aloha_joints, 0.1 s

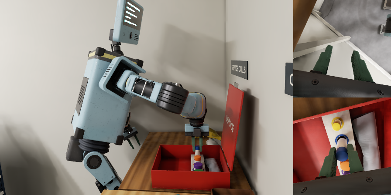R joints 73 79 -78 124 71 -74 -12, 344 -377 850, 0 1 -100, 85 -52 0, 21. L joints -17 32 -27 132 2 -61 -59, 202 182 707, 36 -21 -91, -91 13 -39, 39. Torso joints 461. Base. Camera -239 -1288 1285, 34 93 -16, 93 -36 -6
[-0.304, 0.559, -0.465, 2.305, 0.029, -1.057, -1.028, 0.36, 1.282, 1.382, -1.362, 2.164, 1.242, -1.288, -0.209, 0.19, 0.461, 0.000, 0.000, 0.000]

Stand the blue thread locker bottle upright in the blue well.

[-0.304, 0.560, -0.465, 2.305, 0.029, -1.057, -1.028, 0.36, 1.277, 1.376, -1.364, 2.161, 1.235, -1.285, -0.206, 0.17, 0.461, 0.000, 0.000, 0.000]
